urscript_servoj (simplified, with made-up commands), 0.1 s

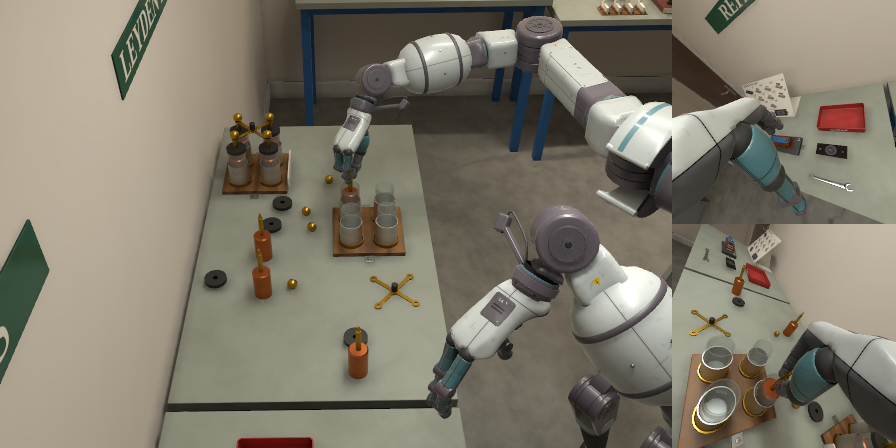R joints 113 119 -90 97 123 -53 -49, 401 -785 160, 8 3 -100, 96 27 8, 0, tips 21 44 153, 24 70 155, 8 55 79. L joints 112 16 -49 97 46 -113 55, 777 -31 401, 0 0 -100, -100 0 0, 119, tips 22 14 152, 30 -130 154, 6 -130 154. Torso joints 393. Base. Camera 1322 352 1243, -46 -60 -65, -79 62 -1
right: servoj([1.9752, 2.0724, -1.5648, 1.7002, 2.1533, -0.9179, -0.8608])
right: rq_move(255)
right: set_thumb([0.021, 0.044, 0.153])
right: set_index([0.024, 0.070, 0.155])
right: set_middle([0.008, 0.055, 0.079])
left: servoj([1.9565, 0.2810, -0.8611, 1.6944, 0.8052, -1.9739, 0.9675])
left: rq_move(0)
left: set_thumb([0.022, 0.014, 0.152])
left: set_index([0.030, -0.130, 0.154])
left: set_middle([0.006, -0.130, 0.154])
set_torso([0.393])
set_base([0.000, 0.000, 0.0000])

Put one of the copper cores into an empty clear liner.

right: servoj([1.9773, 2.0708, -1.5838, 1.7001, 2.1552, -0.9007, -0.8714])
right: set_thumb([0.021, 0.045, 0.152])
right: set_index([0.025, 0.069, 0.154])
set_base([0.000, 0.000, 0.0001])
